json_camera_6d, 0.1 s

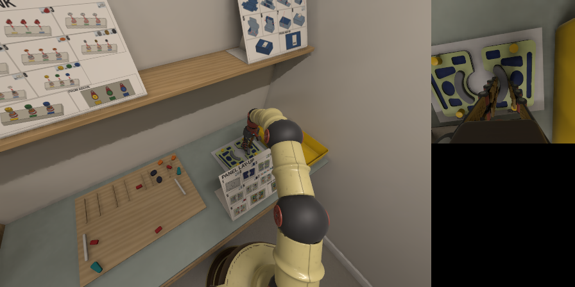R 223 21 1091, 0 65 76, 89 -34 29, 26. Base. Camera 904, 0 -64 -77
{"arm": {"position": [0.223, 0.021, 1.091], "rotation": [-0.451, -0.682, 0.576, 0.893, -0.343, 0.293], "gripper": 0.026}, "base": [0.000, 0.000, 0.000]}

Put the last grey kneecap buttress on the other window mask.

{"arm": {"position": [0.223, 0.023, 1.093], "rotation": [-0.451, -0.686, 0.571, 0.893, -0.345, 0.289], "gripper": 0.016}, "base": [0.000, 0.000, 0.000]}
